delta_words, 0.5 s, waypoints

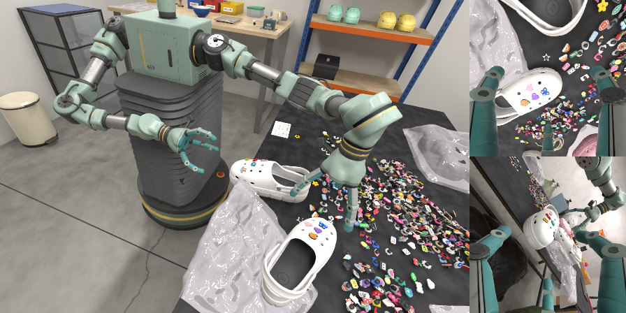R -49 497 610, 94 14 -33, -22 -50 -84, 119, tips 0 -72 146, 50 29 146, -63 37 146. L 266 440 376, -5 100 -4, 66 6 75, 142, tips 0 82 147, 71 -41 147, -71 -41 147. Camera 583, 5 64 77, 100 -7 0

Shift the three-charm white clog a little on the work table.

R left 12 up 5 away 4 tipaway 0 open 1t500499500i499500500m500500500 L left 6 up 2 near 45 tipnear 1 ccw 2t500501500i500500500m500500500
